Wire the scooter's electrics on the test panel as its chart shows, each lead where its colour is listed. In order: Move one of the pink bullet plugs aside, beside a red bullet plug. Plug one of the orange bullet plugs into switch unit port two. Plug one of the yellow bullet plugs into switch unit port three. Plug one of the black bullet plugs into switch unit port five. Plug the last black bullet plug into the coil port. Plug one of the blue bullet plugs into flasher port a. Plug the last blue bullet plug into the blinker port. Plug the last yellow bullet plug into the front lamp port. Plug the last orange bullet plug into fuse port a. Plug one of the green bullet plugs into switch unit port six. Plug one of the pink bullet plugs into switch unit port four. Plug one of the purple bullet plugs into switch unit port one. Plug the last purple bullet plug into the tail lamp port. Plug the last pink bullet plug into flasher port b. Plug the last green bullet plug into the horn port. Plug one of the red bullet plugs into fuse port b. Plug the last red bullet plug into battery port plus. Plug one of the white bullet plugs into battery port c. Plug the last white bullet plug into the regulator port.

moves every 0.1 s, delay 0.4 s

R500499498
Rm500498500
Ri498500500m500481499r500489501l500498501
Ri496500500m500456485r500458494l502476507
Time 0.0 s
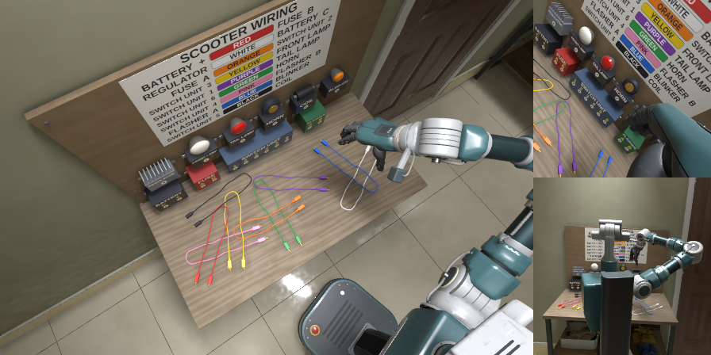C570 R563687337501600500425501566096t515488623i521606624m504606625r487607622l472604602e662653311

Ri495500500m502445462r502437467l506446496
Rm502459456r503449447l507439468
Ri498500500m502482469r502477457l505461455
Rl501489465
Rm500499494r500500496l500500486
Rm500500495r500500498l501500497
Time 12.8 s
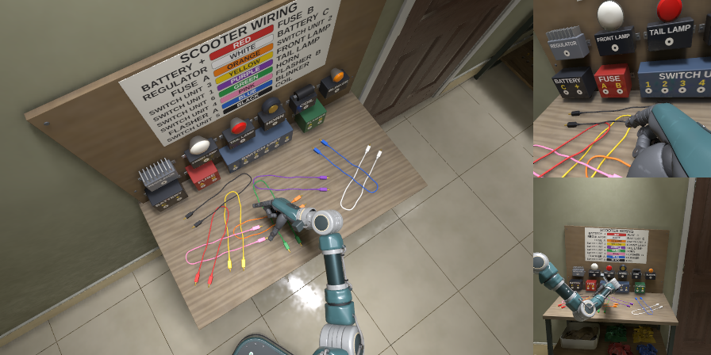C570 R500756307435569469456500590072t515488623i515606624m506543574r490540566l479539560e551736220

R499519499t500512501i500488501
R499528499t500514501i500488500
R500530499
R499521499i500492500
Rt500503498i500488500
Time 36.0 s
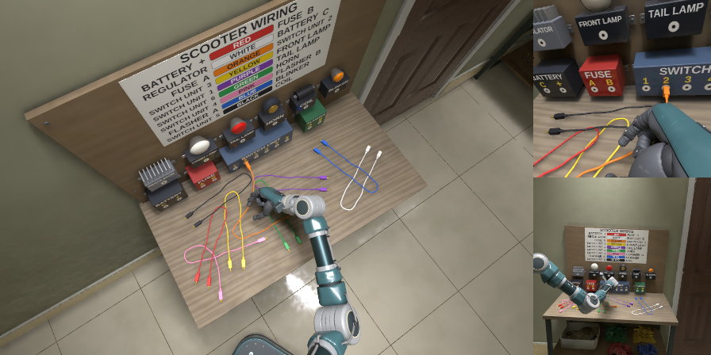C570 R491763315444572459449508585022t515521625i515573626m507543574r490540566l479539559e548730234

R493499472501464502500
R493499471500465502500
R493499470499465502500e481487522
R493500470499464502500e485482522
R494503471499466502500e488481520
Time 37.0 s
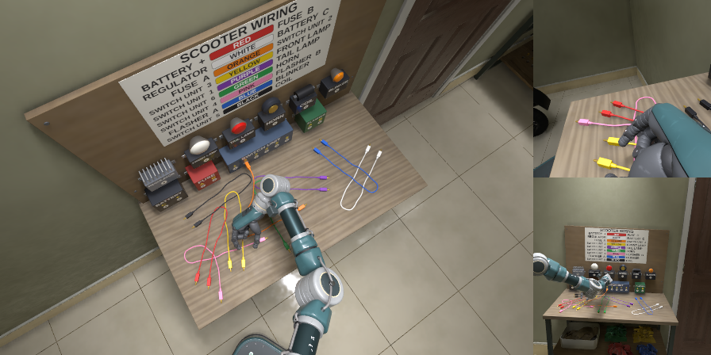C570 R487766286512569429402499483022t515521625i515573626m507543574r490540566l479539559e535718254

hold
R494512489502500499500t500504500i500496500
R489524480503499499500t500506500i500494500
R490526480503499500500i500494500
R495518489t500505500i500494500
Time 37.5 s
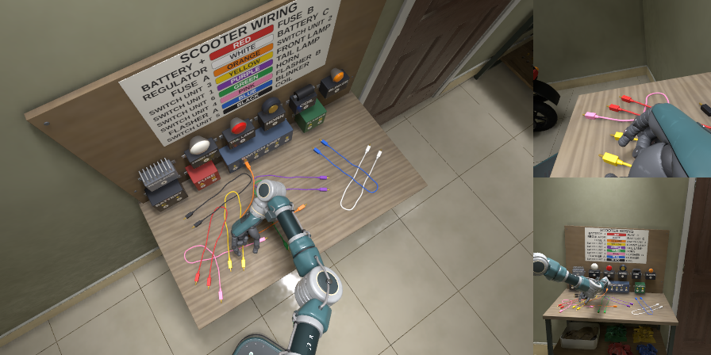C570 R487769285512569429401499483022t515521625i515573626m507543574r490540566l479539559e535719254

R498512495t500505500i501494500
R499509498t500505500i501494500
R500504499t500505500i501494500
Rt499505500i500494500
Rt498506500i500494500
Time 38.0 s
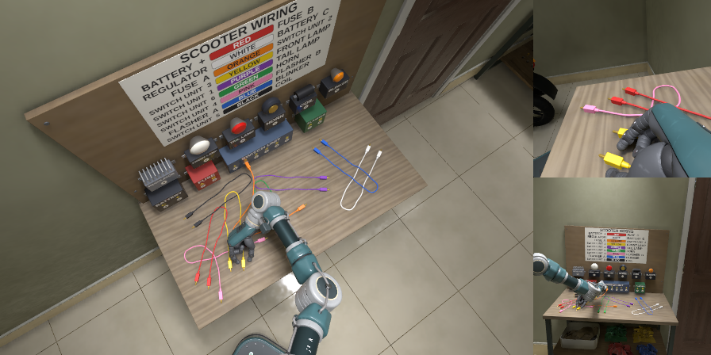C570 R483780279513571431402500482010t515529625i515564626m507543574r490540566l479539559e535724250

Rt498506499i500493499
R501501498t498503499i500496499
Rt499512495i502487495m500500499r500500499l500500499
Rt501522491i504478490m500500497r500500497l500500497
Rt502528488i506473487
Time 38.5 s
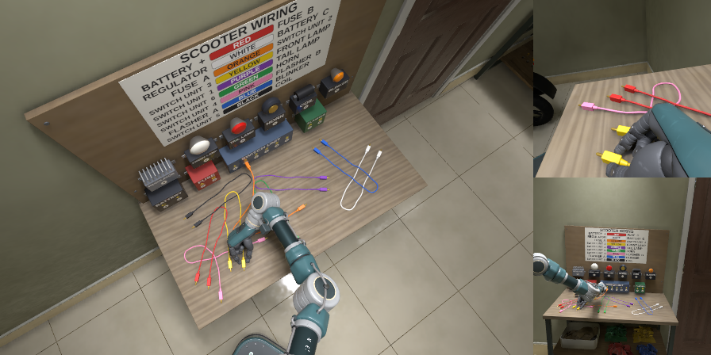C570 R483780279513572431402500482002t517534625i516558626m507543574r490540566l479539559e534724250

Ri505474487m500500497r500500497l501501497
Rm500500497r500500497l501501498
R501497498m500500497l501501498
R501493498m500500497r500500497l500500498
R500486498t501524491i504477490m500500497l500500498
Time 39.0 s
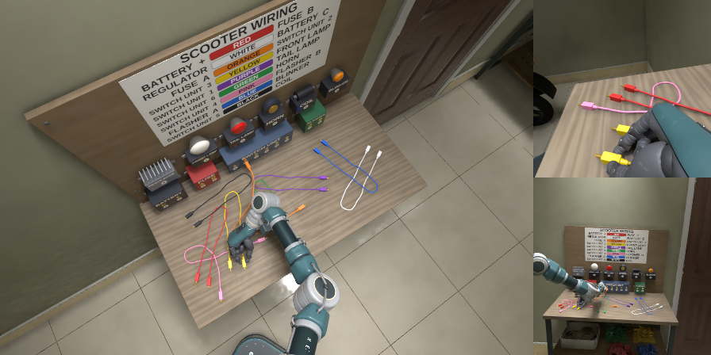C570 R483781279513572431402500482000t517535624i516555625m507544570r490540562l479540556e534724250

R500482498t501516495i503485494m500500497r500501497l500500498
R501486498t500513496i502488495m500500497l500501498
Rt501512496i501487495m500500497
Rm500501498r499501499l500501499
Rl500501499
